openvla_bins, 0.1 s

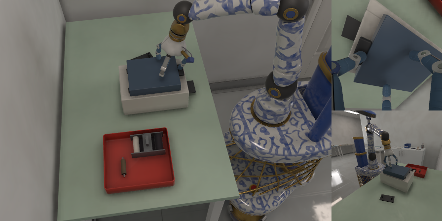R 7 -168 1309, -21 59 78, -97 -1 -25, 89, tips 0 -50 146, 46 27 146, -47 27 147. Base. Camera 1137, -2 -58 -82

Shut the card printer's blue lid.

128 125 123 128 128 128 185 128 122 128 133 130 128 124 130 128 128 128 128
